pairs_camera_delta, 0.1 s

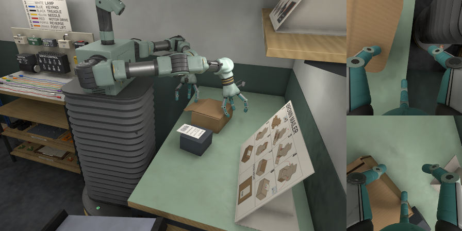R 327 -25 1176, 31 91 28, -7 31 -95, 87, tips 0 -52 147, 45 26 147, -44 26 147. L 84 -102 1336, -7 97 24, -95 1 -31, 112, tips 0 65 147, 55 -31 147, -56 -32 146. Base. Camera 645, 1 -87 -49

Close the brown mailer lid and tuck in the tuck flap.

R: position x=-1 y=+1 z=+1 rotation rx=+0.0 ry=-0.1 rz=+0.1 grip=+1 thumb thumb_x=+0 thumb_y=+0 thumb_z=+0 index index_x=+0 index_y=+0 index_z=+0 middle middle_x=+0 middle_y=+0 middle_z=+0 | L: position x=+7 y=+10 z=+0 rotation rx=+0.4 ry=-0.1 rz=+0.4 grip=+1 thumb thumb_x=+0 thumb_y=+0 thumb_z=+0 index index_x=+0 index_y=-1 index_z=+1 middle middle_x=+0 middle_y=+0 middle_z=+0 | base forward=+0 left=+0 turn_left=+0.0
